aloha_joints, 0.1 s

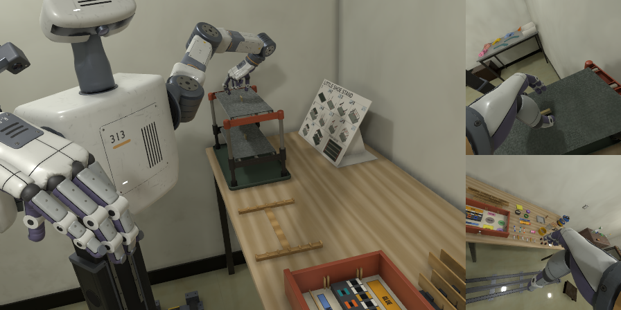R joints 81 72 -26 119 -85 103 -151, 411 -324 1354, 5 3 -100, 95 29 6, 96, tips 15 -12 123, 21 106 124, 4 106 125, -13 107 122, -28 104 102. L joints 56 122 -97 50 -85 101 -26, -145 806 1140, -24 19 -95, 70 71 -3, 61, tips 15 -9 125, 24 -84 125, 6 -85 125, -10 -40 65, -22 -39 57. Torso joints 798. Base. Camera 736 -492 1572, -53 73 -42, 83 54 -11
[0.971, 2.127, -1.699, 0.877, -1.480, 1.768, -0.449, 0.63, 0.015, -0.009, 0.125, 0.024, -0.084, 0.125, 0.006, -0.085, 0.125, -0.010, -0.040, 0.065, -0.022, -0.039, 0.057, 1.410, 1.259, -0.460, 2.076, -1.477, 1.805, -2.644, 1.00, 0.015, -0.012, 0.123, 0.021, 0.106, 0.124, 0.004, 0.106, 0.125, -0.013, 0.107, 0.122, -0.028, 0.104, 0.102, 0.798, 0.000, 0.000, 0.000]

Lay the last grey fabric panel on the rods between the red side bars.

[0.963, 2.223, -1.726, 0.983, -1.526, 1.649, -0.344, 0.64, 0.015, -0.008, 0.124, 0.024, -0.085, 0.125, 0.006, -0.085, 0.125, -0.010, -0.040, 0.066, -0.022, -0.039, 0.058, 1.409, 1.259, -0.460, 2.076, -1.477, 1.805, -2.644, 1.00, 0.015, -0.012, 0.123, 0.021, 0.106, 0.124, 0.004, 0.106, 0.125, -0.013, 0.107, 0.122, -0.028, 0.104, 0.102, 0.798, 0.000, 0.000, 0.000]
